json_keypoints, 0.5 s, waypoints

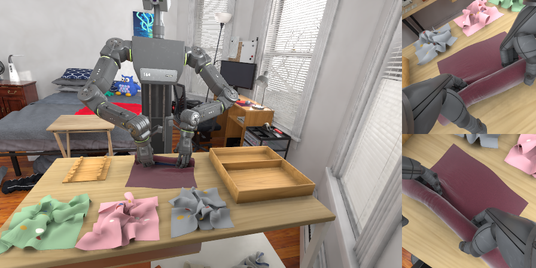R 435 -47 34, -72 24 -65, 67 0 -74, 15, tips 13 24 105, 18 53 105, 3 50 105, -10 59 102, -23 48 92. L 444 67 37, -43 -23 -87, -90 0 44, 77, tips 13 3 105, 17 -82 106, 3 -92 104, -12 -93 100, -23 -82 89. Base. Camera 1273 -71 499, -89 26 -37, 25 96 8
{"right": {"points": [521.5, -76.1, 112.4, 423.2, -47.3, 47.4, 446.9, -47.3, 21.2], "thumb": [12.8, 23.6, 104.6], "index": [17.6, 52.7, 105.1], "middle": [3.4, 50.5, 105.1], "ring": [-10.3, 59.4, 102.3], "little": [-23.2, 47.6, 91.9]}, "left": {"points": [495.3, 94.8, 141.8, 400.2, 66.7, 58.6, 487.4, 67.1, 15.6], "thumb": [12.7, 3.0, 104.9], "index": [17.4, -82.1, 105.5], "middle": [2.6, -91.6, 104.2], "ring": [-11.7, -92.7, 99.8], "little": [-23.1, -82.2, 88.8]}, "base": [0.0, 0.0, 0.000]}

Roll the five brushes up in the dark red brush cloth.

{"right": {"points": [520.9, -76.2, 112.8, 422.8, -47.3, 47.5, 446.2, -47.4, 21.7], "thumb": [12.7, 24.0, 104.5], "index": [17.6, 51.6, 104.7], "middle": [3.4, 50.7, 104.6], "ring": [-10.4, 59.6, 102.3], "little": [-22.7, 47.6, 91.7]}, "left": {"points": [447.4, 94.8, 152.9, 393.9, 66.0, 39.6, 486.3, 66.3, 33.6], "thumb": [12.7, 3.0, 104.8], "index": [17.5, -81.7, 105.5], "middle": [3.5, -82.1, 105.3], "ring": [-10.7, -82.8, 102.0], "little": [-22.9, -81.5, 89.2]}, "base": [-0.2, 0.0, 0.000]}
